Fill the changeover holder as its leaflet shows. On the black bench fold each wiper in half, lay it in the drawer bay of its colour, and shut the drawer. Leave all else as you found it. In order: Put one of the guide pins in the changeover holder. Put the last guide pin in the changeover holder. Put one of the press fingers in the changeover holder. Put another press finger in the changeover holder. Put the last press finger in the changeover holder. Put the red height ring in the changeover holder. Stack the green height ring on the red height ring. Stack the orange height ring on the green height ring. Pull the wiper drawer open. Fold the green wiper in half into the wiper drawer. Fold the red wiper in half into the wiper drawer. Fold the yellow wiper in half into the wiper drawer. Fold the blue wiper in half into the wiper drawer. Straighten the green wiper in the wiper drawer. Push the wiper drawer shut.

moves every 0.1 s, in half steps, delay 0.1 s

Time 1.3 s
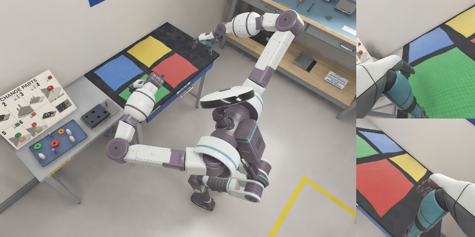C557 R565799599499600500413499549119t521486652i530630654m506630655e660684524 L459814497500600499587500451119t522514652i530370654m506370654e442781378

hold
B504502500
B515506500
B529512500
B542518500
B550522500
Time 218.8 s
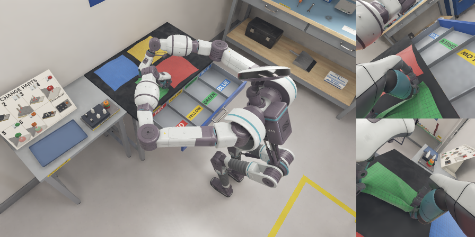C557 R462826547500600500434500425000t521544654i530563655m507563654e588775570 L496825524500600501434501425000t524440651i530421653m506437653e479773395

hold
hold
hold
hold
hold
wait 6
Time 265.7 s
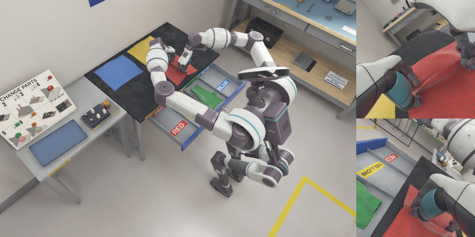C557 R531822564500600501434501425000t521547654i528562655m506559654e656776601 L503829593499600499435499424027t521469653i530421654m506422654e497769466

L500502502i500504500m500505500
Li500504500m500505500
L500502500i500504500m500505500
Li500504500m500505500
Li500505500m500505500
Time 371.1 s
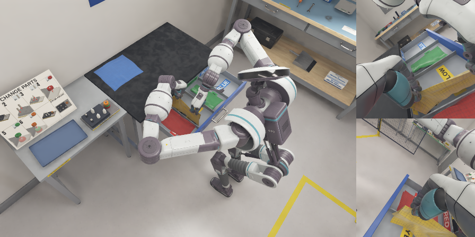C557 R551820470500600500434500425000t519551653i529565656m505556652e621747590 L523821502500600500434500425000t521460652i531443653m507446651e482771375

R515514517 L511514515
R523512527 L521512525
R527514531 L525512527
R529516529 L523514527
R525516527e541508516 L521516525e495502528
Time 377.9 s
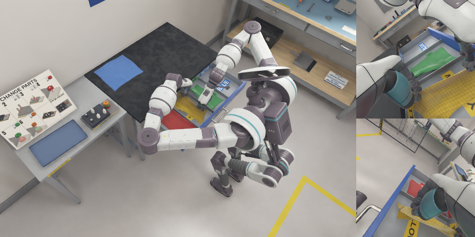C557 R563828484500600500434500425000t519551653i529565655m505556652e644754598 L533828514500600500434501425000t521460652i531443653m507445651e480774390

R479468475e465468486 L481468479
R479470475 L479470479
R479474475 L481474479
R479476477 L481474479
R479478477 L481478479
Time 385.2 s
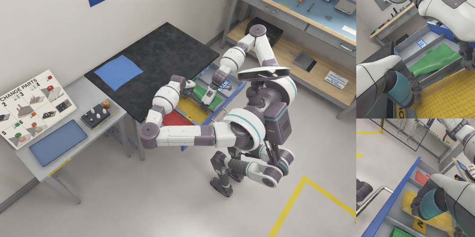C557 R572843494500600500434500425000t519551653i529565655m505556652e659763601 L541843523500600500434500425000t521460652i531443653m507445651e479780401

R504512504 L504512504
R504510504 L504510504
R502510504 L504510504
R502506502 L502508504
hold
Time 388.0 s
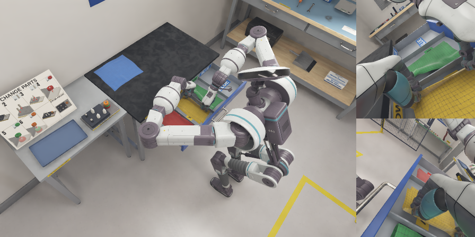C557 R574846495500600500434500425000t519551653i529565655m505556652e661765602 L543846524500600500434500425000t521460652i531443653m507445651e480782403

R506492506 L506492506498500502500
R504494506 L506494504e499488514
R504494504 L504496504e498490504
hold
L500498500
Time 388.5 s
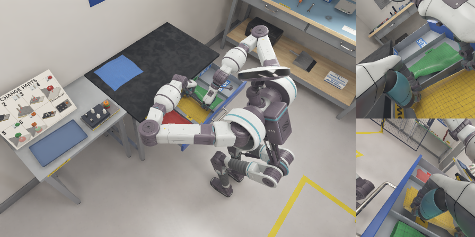C557 R575844497500600500434500425000t519551653i529565655m505556652e663764602 L544844525500600499434499425000t521460652i531443653m507445651e479781406

hold
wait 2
Rt505529487i500478490m501496497 Lt503474491i497514493m500502498
Rt504516493i500489495m500504499 Lt502483495i498501499m499494501
Rt503494499i501509500m500516502 Lt500498499i499484503m499486501
Rt503483500i502510498m500518502 Lt500506501i499478502m499481502
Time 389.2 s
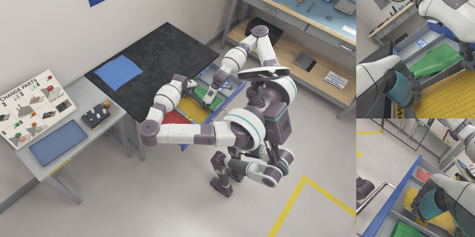C557 R575844497500600500434500425000t519552653i528566656m505559652e663764602 L544844525500600499434499425000t521458652i531440654m506443652e479781406

Rt502480501i501516499m500517502 Lt500511502i499479501m500477503
Ri501514499m501515501 Lt500510502i499486499m500484502
Rt500494501i500508501m501508501 Lt500504500i499494499
Rt500499500i500502500 Lm500498500
Rt500501500
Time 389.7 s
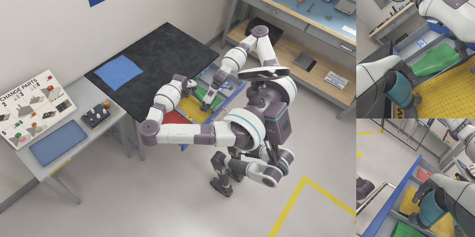C557 R575844497500600500434500425030t521533653i530583654m506582655e663764602 L544844525500600499434499425028t521466653i529418654m506418654e479781406

Ri500499500 Li500501500
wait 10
R502500504 L502500504
R506498506 L506498506
R510498510e518492501 L510498510502500500500
R511496515e524488501 L511496515
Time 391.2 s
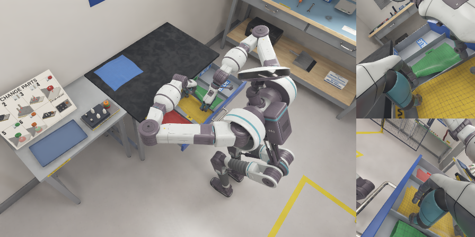C557 R575844497500600500434500425028t521534653i530582655m506582655e665764602 L544844526500600499434499425028t522466653i529419654m506418654e480781407

R511494517 L513494515
R511488517 L511488515
R509482512 L509482512500500498500
R506476508 L506476508
R502474504 L502474504
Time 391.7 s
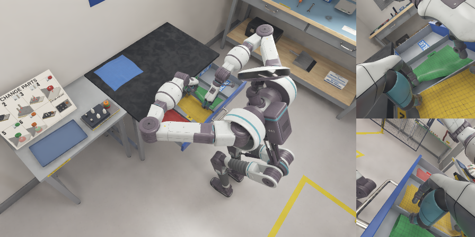C557 R578842501500600500434500425028t521534653i530582655m506582655e671761602 L547842530500600500434500425028t522466653i529419654m506418654e480780411

R502472504 L502472502
R500472506 L502472502e498478502
R500472506 L502472504e500478508
R500472506 L502470504
R502472506 L502472504
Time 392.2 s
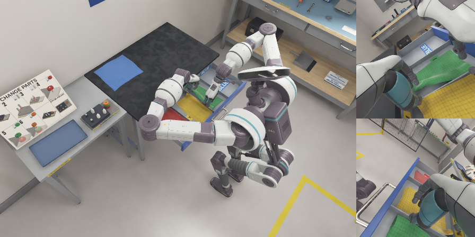C557 R578834503500600500434500425028t521534653i530582655m506582655e674758601 L547834531500600500434500425028t522466653i529419654m506418654e479776412

R500476504e508482498 L502474504
R500480502 L502478502
R500484502 L502484502
R502490502 L500492500
R500494502
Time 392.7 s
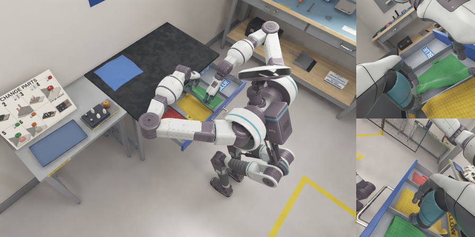C557 R579829504500600500434500425028t521534653i530582655m506582655e677754601 L548828531500600500434500425028t522466653i529419654m506418654e480773413

hold
L500500500
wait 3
R496502496 L498502496
R494506492 L494506492
R489510485 L489510485
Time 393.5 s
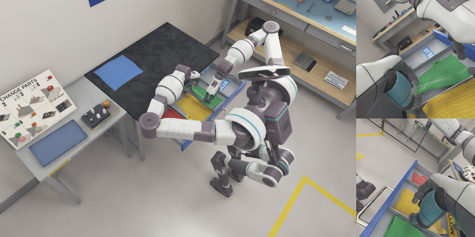C557 R579828504500600500434500425028t521534653i530582655m506582655e676754601 L548828531500600500434500425028t522466653i529419654m506418654e479773412

R485514481 L483514479
R479516477 L479518475
R477520475 L477520471
R475520473 L479520471
R475520473e448506498 L477520471500500502500e500502464
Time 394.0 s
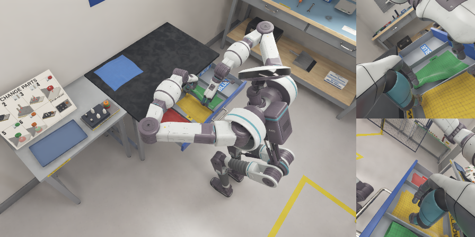C557 R574832498500600500434500425028t521534653i530582655m506582655e666756601 L544832526500600500434500425028t522466653i529419654m506418654e479775405

R479522475e450504496 L479522473
R481526479 L481526473
R485530483 L487530479
R487534487 L489534483
R492536492 L492538490
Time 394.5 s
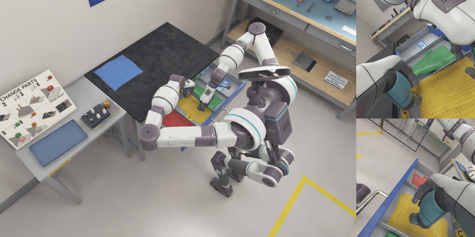C557 R569838492500600500434500425028t521534653i530582655m506582655e654759600 L539838519500600500434500425028t522466653i529419654m506418654e480777396

R494538494 L496540492
R496536496 L496538494
R496532496 L496532494e502508496
R496524498 L498522496
R496514498 L498516498
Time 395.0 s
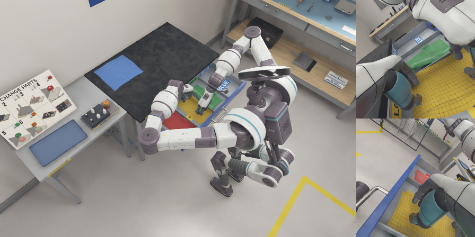C557 R567848491500600500434500425028t521534653i530582655m506582655e650766600 L537848517500600500434500425028t522466653i529419654m506418654e480782394

R500508498 L500510498
hold
R500500500
hold
hold
hold
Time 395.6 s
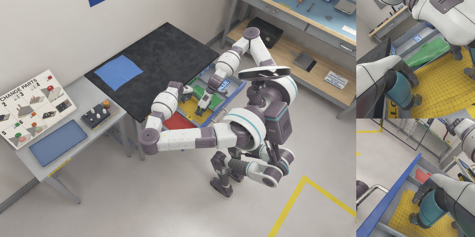C557 R566850490500600500434500425028t521534653i530582655m506582655e649768600 L537850516500600500434500425028t522466653i529419654m506418654e480783394

hold
R500502500 L500502500
R500506500 L500506500
R500510500 L498510500
R500510500 L498510500
R500510500e498500500 L500510498
R500508500 L500508498
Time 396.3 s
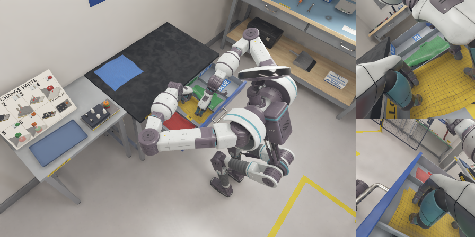C557 R566852490500600500434500425028t521534653i530582655m506582655e649769600 L537852516500600500434500425028t522466653i529419654m506418654e480783394

R500508500 L500506500
L500504500498500498500
R500502502 L500502500
R500500500 L500500500500500500500
R500500500 Lt500497500i500501500m500501500
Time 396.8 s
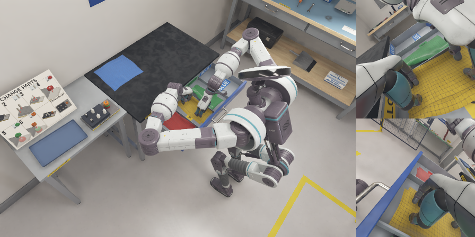C557 R566853491500600500434500425028t521534653i530582655m506582655e649769600 L537853516500600499434500425028t522466653i529419654m506418654e481784394

Lt500493499i500504499m500503499
Lt501489498i500507499m500504499
Lt501490498m500504499
Li500505499
Lt499509502i500494501m500496501
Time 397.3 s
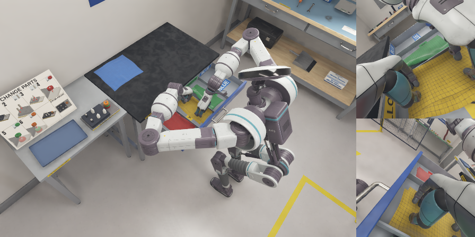C557 R566853490500600500434500425028t521534653i530582655m506582655e649769600 L537853516500600500434500425012t523456651i529425653m506422653e481784394

hold
Lm500496501
hold
R500502500t500501500
L500502500
hold
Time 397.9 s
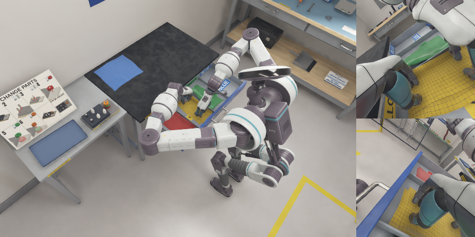C557 R566853490500600500434500425028t521534653i530582655m506582655e649769600 L537853516500600500434500425027t521465653i529419654m506418654e481784394

R498502498 L498502498
R496502496 L494502496
R494502494 L492502492
R490502492 L492502490t500501500
R488502489m500500499 L490502490
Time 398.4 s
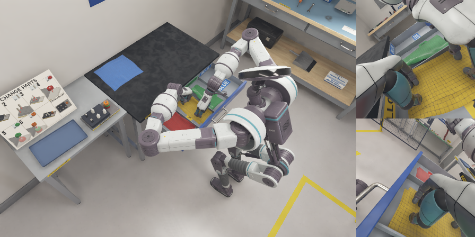C557 R566853490500600500434500425027t521534653i530582655m506582655e647769600 L536853515500600500434500425027t521465653i529419654m506418654e481784392

R489502487 L488502489
R491500488i500499500 L490502490
R492500492t501500500 L492502490
R494502494m500500501 L494502492t500502500
R496502496 L496500496i501499500
